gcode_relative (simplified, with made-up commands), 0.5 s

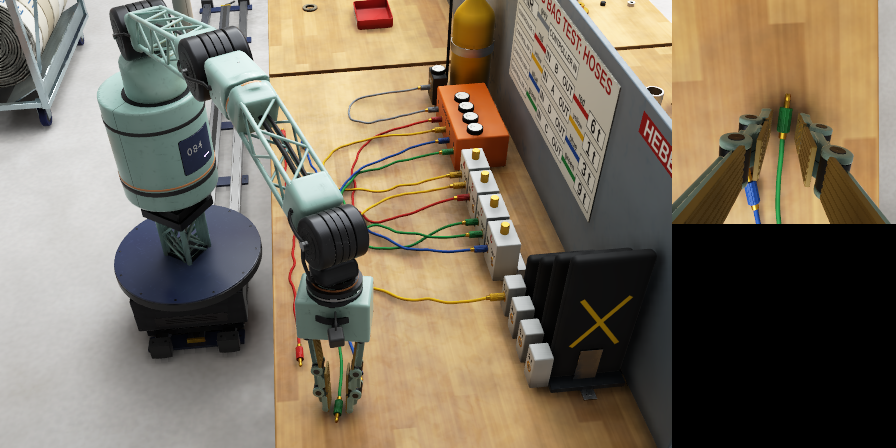R 980 -612 828, 6 -13 -99, -91 -41 0, 29. Base. Camera 1419 -1261 1895, -41 64 -65, 86 51 -4

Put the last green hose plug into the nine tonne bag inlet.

G91 G1 X0.0 Y0.0 Z0.0 A0.0 B0.0 C0.0 S0.5
